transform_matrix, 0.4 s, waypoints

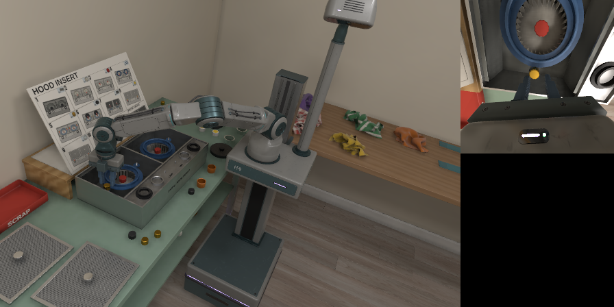R 577 -431 958, 0 0 -100, -26 97 0, 31. Base. Camera 1362 277 1834, -79 -26 -56, -41 90 16
matrix: -0.965 -0.262 0.000 0.577 -0.262 0.965 0.003 -0.431 -0.001 0.003 -1.000 0.958; gripper: 0.031
base: 0.000 0.000 0.000

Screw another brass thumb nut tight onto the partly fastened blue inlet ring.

matrix: -0.721 -0.693 0.001 0.604 -0.693 0.721 0.004 -0.361 -0.004 0.002 -1.000 0.984; gripper: 0.044
